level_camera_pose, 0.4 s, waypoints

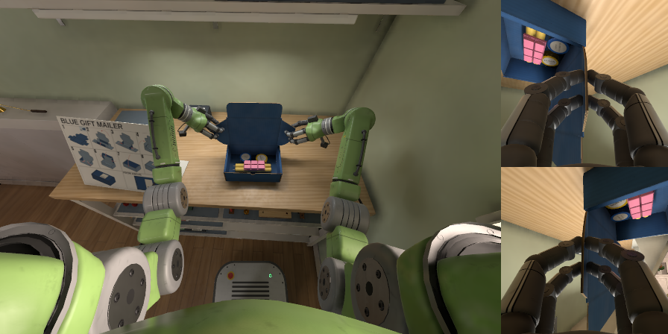R 169 507 522, -68 62 39, -50 0 -87, 0, tips 19 -7 147, 18 7 146, -18 7 146, -18 -6 146. L -137 496 531, 57 77 28, -45 1 90, 0, tips 18 7 146, 18 -6 146, -18 -7 146, -18 7 146. Base. Head 0 55. Camera 1531, 0 82 57, 100 0 0
R542627381432562539450500413000t500500500i500500500m500500500r500500500 L466624383557577528455501590000t500500500i500500500m500500500r500500500 B500500500 E500500

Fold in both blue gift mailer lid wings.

R538627377452561564420500440000t500513493i500484492m500484492r500515492 L469624379542576550424500565000t500488494i500514493m500514492r500486493
